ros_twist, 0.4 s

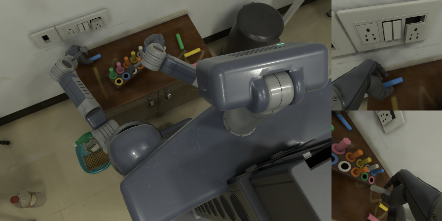R 488 -39 527, 1 -43 -90, 100 -2 2, 5, tips 15 33 124, 16 61 125, 7 45 63, -10 43 57, -22 41 52. L 643 237 442, 6 -50 -87, -99 -11 0, 17, tips 15 -24 124, 15 -69 126, 7 -43 74, -10 -40 66, -21 -39 59. Base. Camera -32 219 1479, 28 -17 -95, -43 -90 4

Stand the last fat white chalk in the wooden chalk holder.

right_twist: {linear: {x: -0.001, y: 0.148, z: -0.002}, angular: {x: -0.71, y: -0.16, z: 1.12}}
right_gripper: {position: 0.000}
right_thumb: {thumb_x: 0.000, thumb_y: 0.000, thumb_z: 0.000}
right_index: {index_x: 0.000, index_y: 0.000, index_z: 0.000}
right_middle: {middle_x: 0.000, middle_y: 0.000, middle_z: 0.000}
right_ring: {ring_x: 0.000, ring_y: 0.000, ring_z: 0.000}
right_little: {little_x: 0.000, little_y: 0.000, little_z: 0.000}
left_twist: {linear: {x: 0.000, y: 0.000, z: 0.000}, angular: {x: 0.00, y: 0.00, z: 0.00}}
left_gripper: {position: 0.017}
left_thumb: {thumb_x: 0.000, thumb_y: 0.000, thumb_z: 0.000}
left_index: {index_x: 0.000, index_y: 0.000, index_z: 0.000}
left_middle: {middle_x: 0.000, middle_y: 0.000, middle_z: 0.000}
left_ring: {ring_x: 0.000, ring_y: 0.000, ring_z: 0.000}
left_little: {little_x: 0.000, little_y: 0.000, little_z: 0.000}
cmd_vel: {linear: {x: 0.000, y: 0.000}, angular: {z: 0.000}}
